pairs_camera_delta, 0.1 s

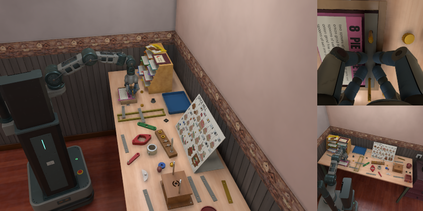R -205 -110 1996, -1 80 61, 86 32 -41, 19, tips 0 -19 156, 20 0 156, 0 19 156, -20 0 156. Base. Camera 1184, 1 -79 -61

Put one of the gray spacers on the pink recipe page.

position x=+0 y=-5 z=-4 rotation rx=+0.0 ry=+0.0 rz=-0.1 grip=+10 thumb thumb_x=+0 thumb_y=-9 thumb_z=+1 index index_x=+7 index_y=+0 index_z=+1 middle middle_x=+0 middle_y=+8 middle_z=+1 ring ring_x=-7 ring_y=+0 ring_z=+1 | base forward=+0 left=+0 turn_left=+0.0
